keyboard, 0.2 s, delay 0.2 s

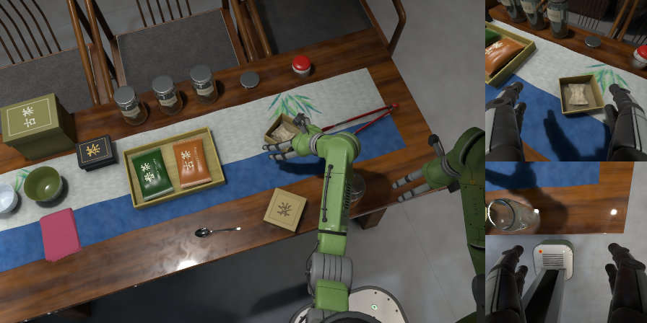R 414 1089 383, -10 99 5, 95 8 29, 126, tips 18 -74 147, 18 74 147, -18 74 147, -18 -74 147. L 66 1164 572, -50 70 51, 72 0 70, 126, tips 18 74 146, 18 -74 146, -18 -75 147, -18 74 146. Camera 1275, -5 92 39, 100 6 0

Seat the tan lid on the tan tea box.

L> f2 s11 q2
